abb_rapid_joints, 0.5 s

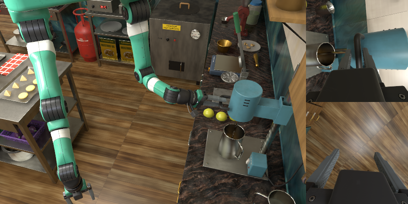R joints 6 39 16 0 -55 -6, 388 -243 82, 0 0 -100, 0 -100 0, 80. L joints 8 2 104 115 74 -31, 339 460 356, 26 91 -31, 21 26 94, 25. Torso joints 605. Base. Camera 954 -130 1121, -67 28 -69, 40 92 -2
T_ROB_R: MoveAbsJ [6.4,39.3,15.5,0.0,-54.9,-6.4], vmax, fine, tool0;
T_ROB_R: g_MoveTo 80.0;
T_ROB_L: MoveAbsJ [7.9,2.0,104.0,115.0,73.7,-31.1], vmax, fine, tool0;
T_ROB_L: g_MoveTo 25.0;
Set_torso [605.0];
Set_base [0.0,0.0,0.0];

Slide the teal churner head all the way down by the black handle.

T_ROB_R: MoveAbsJ [6.4,39.3,15.7,0.0,-55.0,-6.4], vmax, fine, tool0;
T_ROB_L: MoveAbsJ [2.4,0.6,108.0,113.5,79.7,-31.6], vmax, fine, tool0;
T_ROB_L: g_MoveTo 39.7;
Set_base [-0.2,-0.1,0.0];
